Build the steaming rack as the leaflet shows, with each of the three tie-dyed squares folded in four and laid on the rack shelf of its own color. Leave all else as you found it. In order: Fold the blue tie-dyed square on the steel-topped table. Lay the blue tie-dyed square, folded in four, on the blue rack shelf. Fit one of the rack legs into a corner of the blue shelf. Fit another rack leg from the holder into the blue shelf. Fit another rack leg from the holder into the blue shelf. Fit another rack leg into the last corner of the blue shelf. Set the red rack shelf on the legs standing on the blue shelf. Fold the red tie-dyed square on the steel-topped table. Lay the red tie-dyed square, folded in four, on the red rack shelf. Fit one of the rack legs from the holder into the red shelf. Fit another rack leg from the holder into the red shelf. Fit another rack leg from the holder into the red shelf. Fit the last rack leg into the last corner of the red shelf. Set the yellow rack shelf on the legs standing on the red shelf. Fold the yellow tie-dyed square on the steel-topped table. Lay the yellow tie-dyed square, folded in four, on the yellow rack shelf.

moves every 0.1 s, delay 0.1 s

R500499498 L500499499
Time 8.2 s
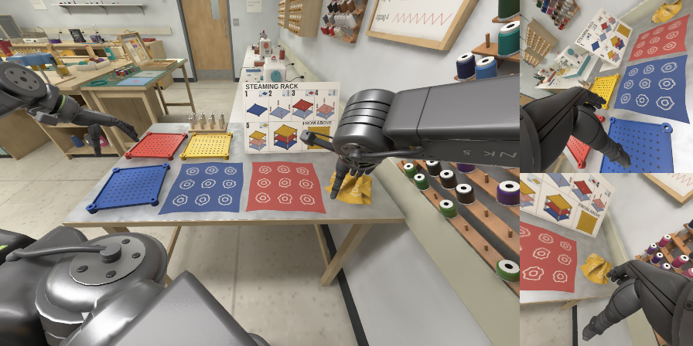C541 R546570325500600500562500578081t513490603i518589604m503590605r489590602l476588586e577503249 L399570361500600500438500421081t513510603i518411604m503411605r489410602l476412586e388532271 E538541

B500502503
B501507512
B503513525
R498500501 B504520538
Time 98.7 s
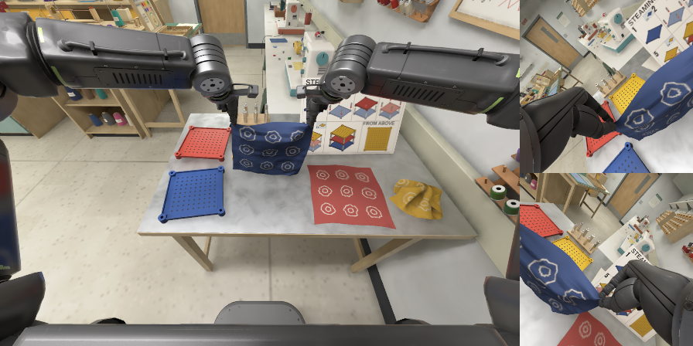C550 R535574361500600500495500600000t508532605i514542605m505538553r492536547l482535543e598529293 L482574361500600500495500400000t513467605i514456606m505462552r491464547l482465543e416517298 E500550

hold
hold
hold
hold
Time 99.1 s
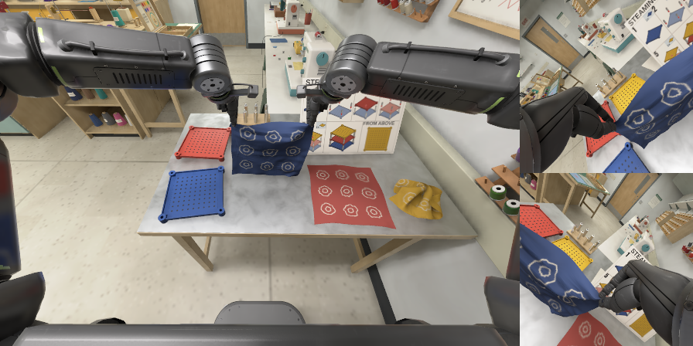C550 R535574361500600500495500600000t508532605i514542605m505538553r492536547l482535543e598529293 L482574361500600500495500400000t513467605i514456606m505462552r491464547l482465543e416517298 E500550

hold
hold
hold
hold
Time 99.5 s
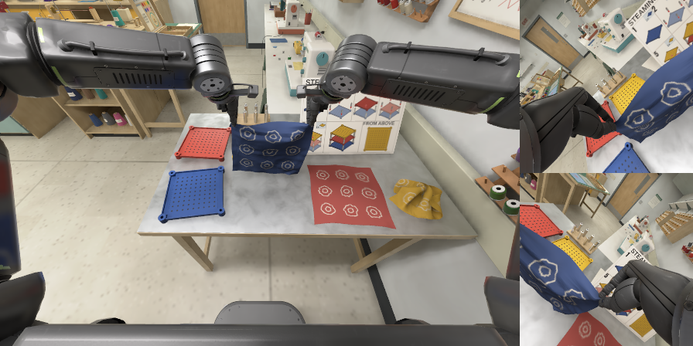C550 R535574361500600500495500600000t508532605i514542605m505538553r492536547l482535543e598529293 L482574361500600500495500400000t513467605i514456606m505462552r491464547l482465543e416517298 E500550

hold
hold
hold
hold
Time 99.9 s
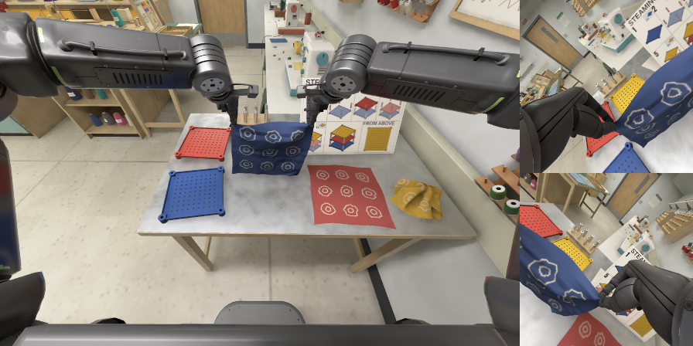C550 R535574361500600500495500600000t508532605i514542605m505538553r492536547l482535543e598529293 L482574361500600500495500400000t513467605i514456606m505462552r491464547l482465543e416517298 E500550

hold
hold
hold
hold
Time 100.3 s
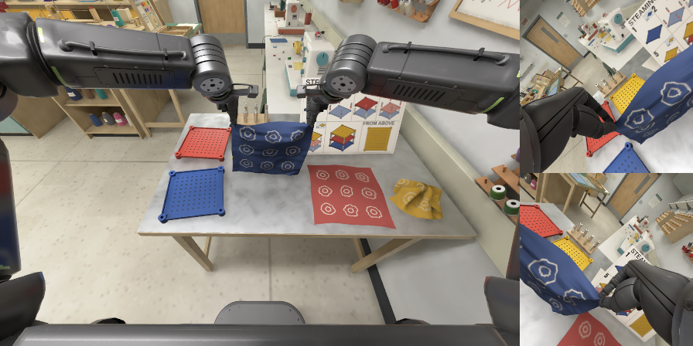C550 R535574361500600500495500600000t508532605i514542605m505538553r492536547l482535543e598529293 L482574361500600500495500400000t513467605i514456606m505462552r491464547l482465543e416517298 E500550

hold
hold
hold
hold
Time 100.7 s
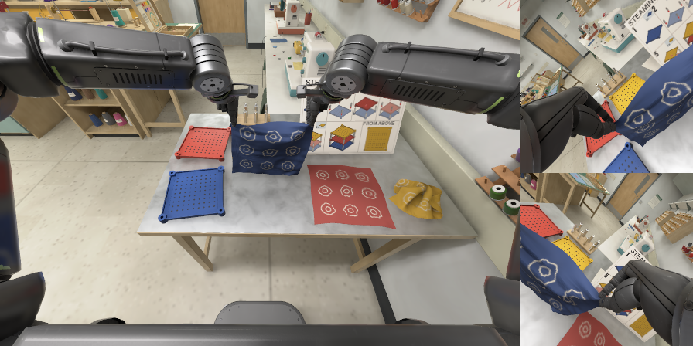C550 R535574361500600500495500600000t508532605i514542605m505538553r492536547l482535543e598529293 L482574361500600500495500400000t513467605i514456606m505462552r491464547l482465543e416517298 E500550

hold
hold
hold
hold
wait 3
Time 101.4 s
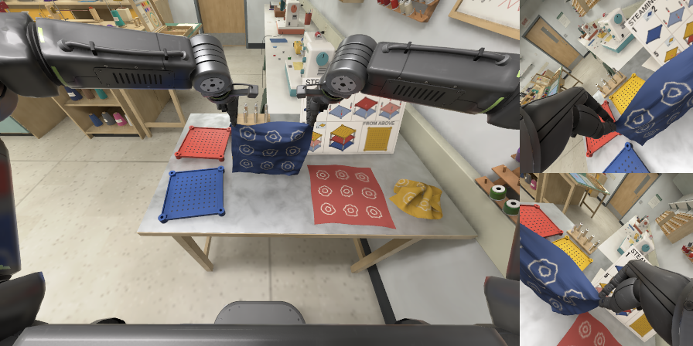C550 R535574361500600500495500600000t508532605i514542605m505538553r492536547l482535543e598529293 L482574361500600500495500400000t513467605i514456606m505462552r491464547l482465543e416517298 E500550

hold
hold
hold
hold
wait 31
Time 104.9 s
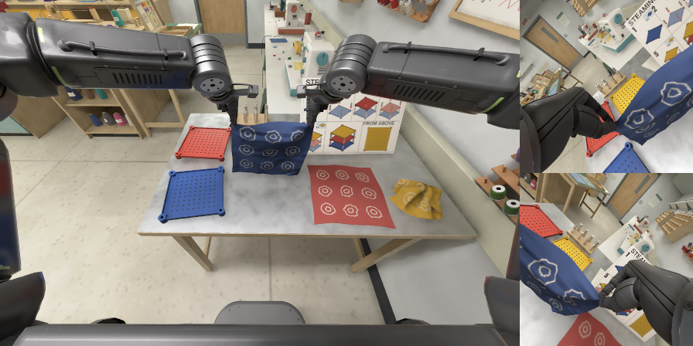C550 R535574361500600500495500600000t508532605i514542605m505538553r492536547l482535543e598529293 L482574361500600500495500400000t513467605i514456606m505462552r491464547l482465543e416517298 E500550

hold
R499502497499500500500 L500502497
R500505495498500500500 L500504495499500500500e501499500
R500509492497500500500 L500509492498500500500
R500513489496500500500 L500512489497500500500
R500516487496499500500 L500516486496501500500
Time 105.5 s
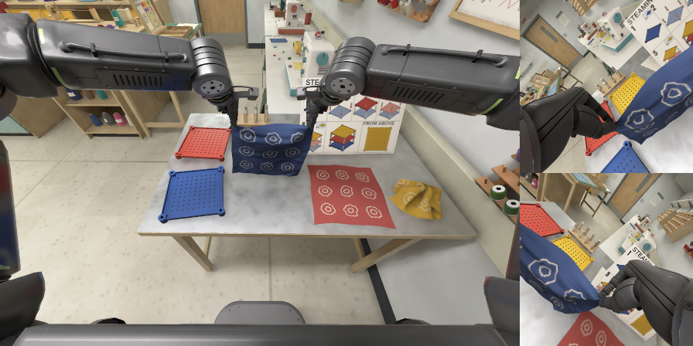C550 R535576359500600498495502600000t508532605i514542605m505538553r492536547l482535543e599530293 L482576359500600498495498400000t513467605i514456606m505462552r491464547l482465543e416517298 E500550

R500517485496499500500 L500517485496501500500
R500517484496500499500 L500518484496500500500
R500517483497500499500e504503498 L500517484497500500500
R500518483497500500500e502503499 L499517483497500500500
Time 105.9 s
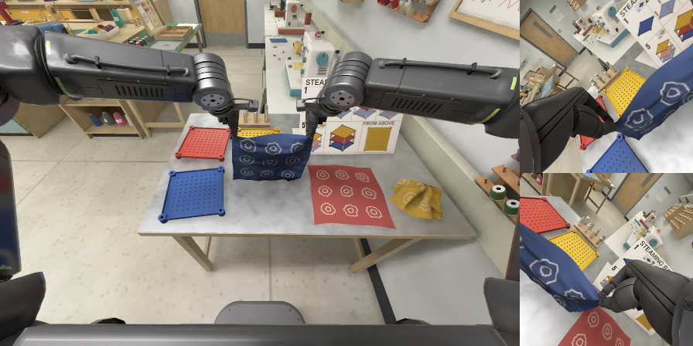C550 R535582355500600494495506600000t508532605i514542605m505538553r492536547l482535543e600531293 L482582355500600494494494400000t513467605i514456606m505462552r491464547l482465543e415519298 E500550

R500517483497500500500 L499517483497500500500
R500517482497500500500 L499518482497500500500
R500517482497500500500 L500517482497500500500
R500517482497500500500 L500517482497500500500e500502501
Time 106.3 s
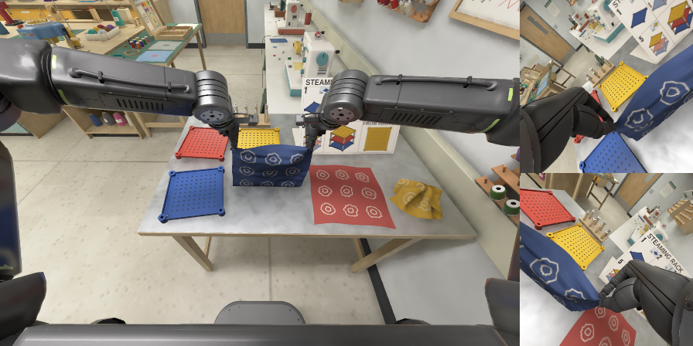C550 R535589349501600490495510599000t508532605i514542605m505538553r492536547l482535543e602533292 L482589349500600491494491401000t513467605i514456606m505462552r491464547l482465543e414521299 E500550

R499516482 L500517482497500500500e501503502
R499516482497500500500 L500517482497500500500
R500517482497500500500 L500517482
R500518482497500500500 L500518482497500500500
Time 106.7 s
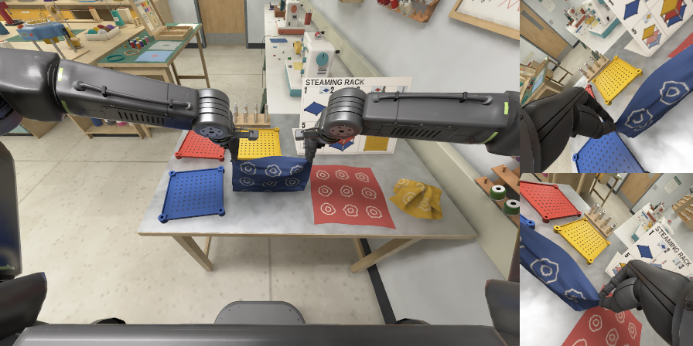C550 R535594343501599488495512599000t508532605i514542605m505538553r492536547l482535543e603535291 L482594344500599488495488401000t513467605i514456606m505462552r491464547l482465543e414522299 E500550

R500518481497500499500 L500518481
R500519480 L500519480497500500500
R500520479498500500500 L499520478
R500520478498500500500 L499521478498500501500
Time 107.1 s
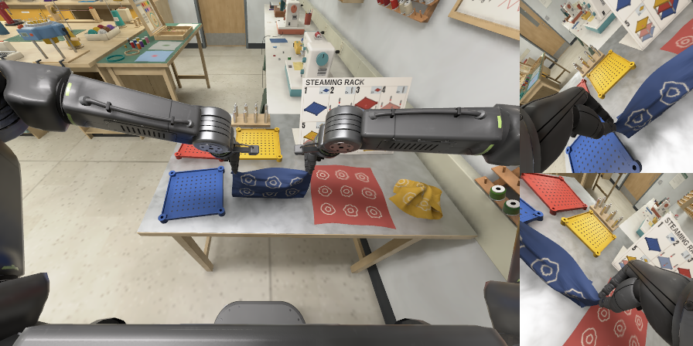C550 R535600337501599484495516599000t508532605i514542605m505538553r492536547l482535543e604538291 L482600337500599485495485401000t513467605i514456606m505462552r491464547l482465543e413524300 E500550

R500520478497500500500 L499520479498500501500
R499519480 L500519480497500500500e503507504
R499518482497500500500 L500518482497500500500
R499516486 L500516486
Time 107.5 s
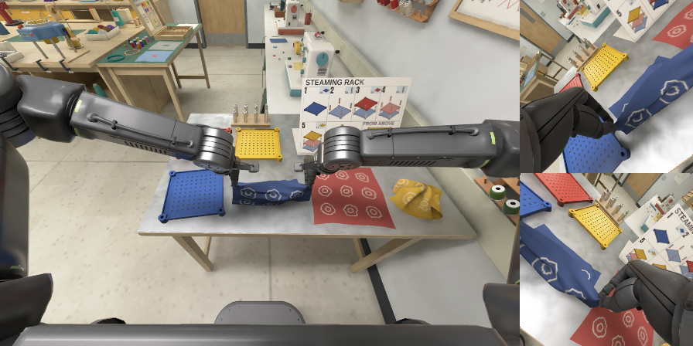C550 R535607330501598482495518598000t508532605i514542605m505538553r492536547l482535543e606541290 L482607331499598482495482402000t513467605i514456606m505462552r491464547l482465543e413527301 E500550

R500514490497500500500e498504502 L500514490498500500500
R500511497 L500511497498500500500
R500508504 L499508504
R500506513 L499506514
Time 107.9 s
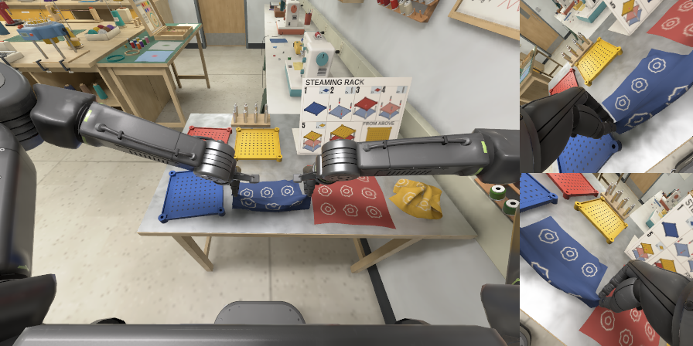C550 R535612327501598479495521598000t508533605i514542605m505538553r492536547l482535543e606543291 L482613327499598480495480402000t513467605i514456606m505462552r491464547l482465543e414530302 E500550

R500505521 L499505521
R499504526 L500504526
R499504527 L500504527
R499506525501500500500 L500506525501500500500e508505505
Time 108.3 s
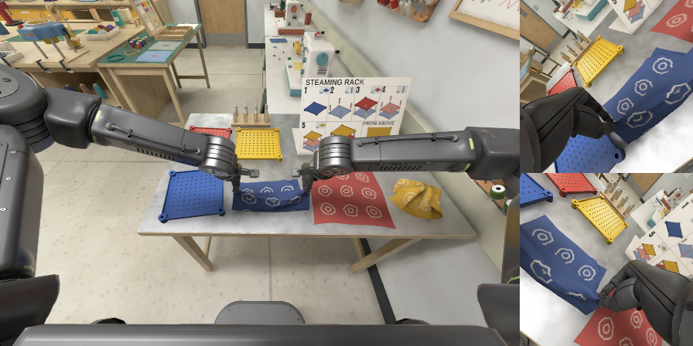C550 R535615333501598478495522597000t507533605i514541605m505538553r492536547l482535543e604544293 L482615333499598479495479402000t513467605i514457606m505462552r491464547l482465543e415532303 E500550

R500509522502500500500 L500509522502500500500
R500512520503500500500 L500512519
R500514518 L500514518503500500500
R500516517503500500500e490507508 L499516517
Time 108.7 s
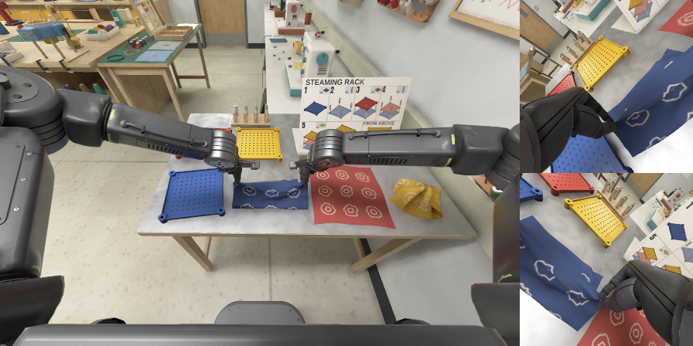C550 R535618341501598479495521598000t507533605i514541605m505538553r492536547l482535543e601546295 L482618341499598480495480402000t513467605i514457606m505462552r491464547l482465543e418534305 E500550

R500517516 L499517516503500499500
R500518514503500500500 L499518515503500499500
R500518513503500500500 L500518513
R499518511503500500500 L500518511503500500500
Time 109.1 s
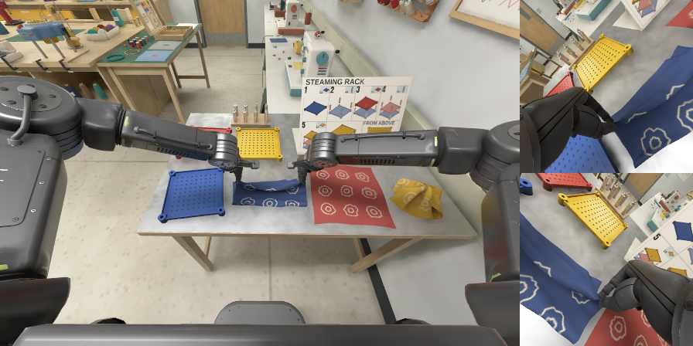C550 R535623347501598482495519598000t507533605i514541605m505538553r492536547l482535543e598548297 L482623348499598482495482402000t513467605i514457606m505462552r491464547l482465543e419538306 E500550

R500517509503500500500 L500517509503500500500e507510504
R500514506 L500514506503500500500
R500509503502500500500 L500509504
R500505501 L500505501
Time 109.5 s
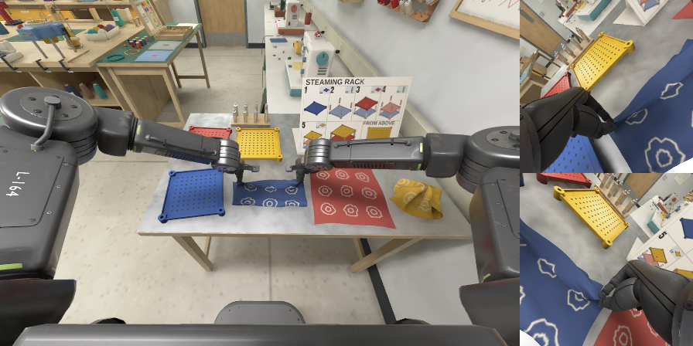C550 R535630351501599484495516599000t507533605i514541605m505538553r492536547l482535543e596552299 L482630351499599485494485401000t513467605i514456606m505462552r491464547l482465543e422542308 E500550

hold
hold
hold
hold
hold
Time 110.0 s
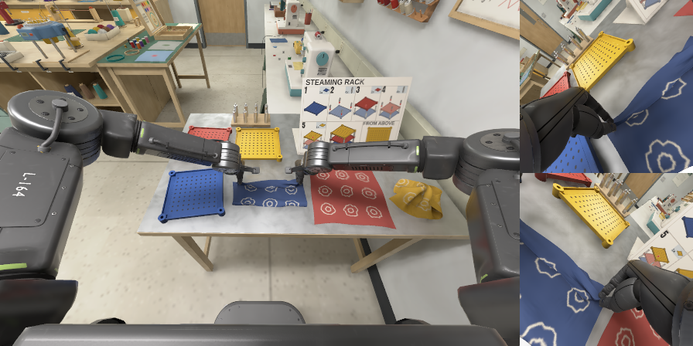C550 R535631352501599485495515599000t507533605i514541605m505538553r492536547l482535543e596553299 L482631352499599486494486401000t513467605i514456606m505462552r491464547l482465543e422543308 E500550

R500496498 L499497498
R500493497 L499494497
R499488495 L499489495
R499484494500500501500 L499485492
R499481491499500501500 L499482490499500500500
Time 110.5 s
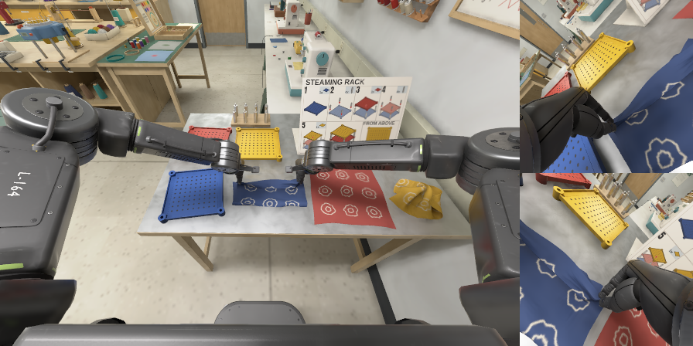C550 R535629351501599485495515599000t507533605i514541605m505538553r492536547l482535543e596552299 L482629351499599486494486401000t513467605i514456606m505462552r491464547l482465543e422542308 E500550

R499480489 L499481488
R499481488 L500482487498500500500
R499482487499500500500e505488496 L500482486
R500483486498500500500 L500484485
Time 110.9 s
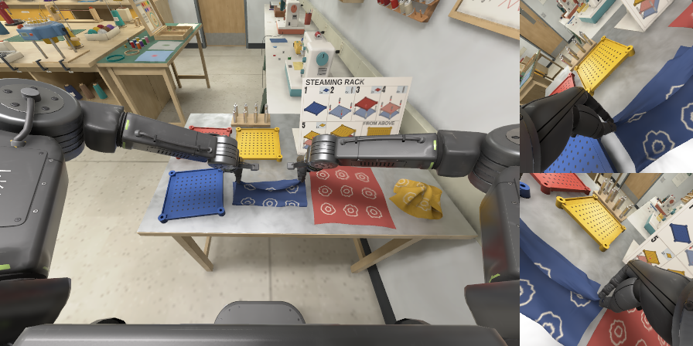C550 R535622347500599485495515599000t507533605i514541605m505538553r492536547l482535543e599549297 L482623347499599485494485401000t513467605i514457606m505462552r491464547l482465543e419539306 E500550

R500484486 L499485485498500500500
R500486485 L499487484
R499486483498500500500 L500487483498500500500
R499487481 L500487481e498489496
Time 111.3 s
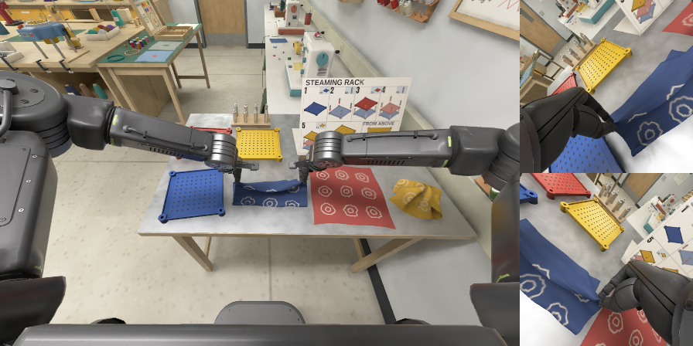C550 R535617343500599483495517598000t507533605i515541605m505538553r492536547l482535543e601546295 L482618342499599483494483402000t513467605i514457606m505462552r491464547l482465543e417535305 E500550

R500488480 L499488480498500500500
R500489479498500500500 L499490479
R500490479 L500491479498500500500
R499493479498500499500 L500494479498500500500
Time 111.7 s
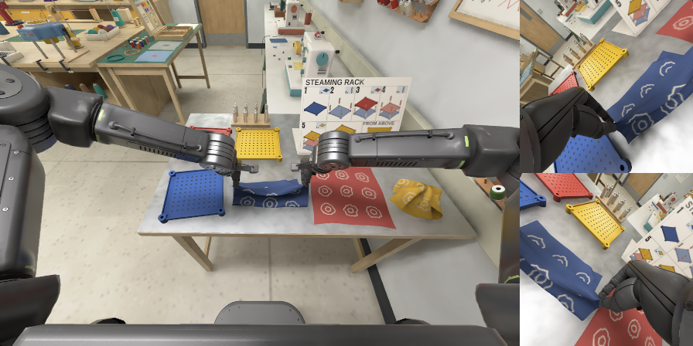C550 R535613336500598481495519598000t507533605i515541605m505538553r492536547l482535543e603544293 L482614336499598481495481402000t513467605i514457606m505462552r491464547l482465543e415532303 E500550

R499497479498500499500 L500497478498500500500
R500501478497500500500e502498497 L500502477498500500500
R500504478 L500507477497500500500
R500505480497500500500 L500510478
